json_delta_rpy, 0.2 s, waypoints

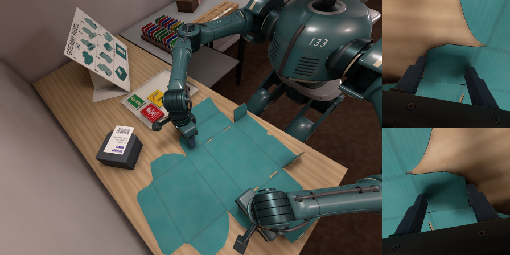R 560 -52 23, 0 7 -100, -2 -100 -7, 61. L 566 277 23, 0 -7 -100, -2 -100 7, 61. Base. Camera 690 275 617, -24 -50 -83, -81 58 -12

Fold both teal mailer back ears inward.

{"right": {"position": {"x": -1.6, "y": 8.4, "z": 20.0}, "rotation": {"roll": 0.9, "pitch": -0.1, "yaw": 0.2}, "grip": 0.54}, "left": {"position": {"x": -0.3, "y": -9.0, "z": 20.2}, "rotation": {"roll": -0.8, "pitch": -0.1, "yaw": -0.3}, "grip": 0.54}, "base": {"forward": 0.1, "left": 0.0, "turn_left": 0.0}}
